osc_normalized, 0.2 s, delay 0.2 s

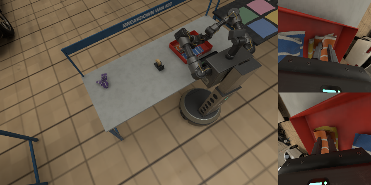R 582 -139 45, 64 5 -76, -76 -7 -64, 20. L 565 83 45, 64 5 -77, 76 7 64, 20. Base. Camera -399 962 1407, 44 -12 -89, -43 -90 -9

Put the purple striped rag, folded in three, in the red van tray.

[-0.056, -0.006, 0.018, 0.000, 0.000, 0.000, 0.64, -0.048, -0.001, 0.014, 0.000, 0.000, 0.000, 0.64, 0.000, 0.000, 0.000]
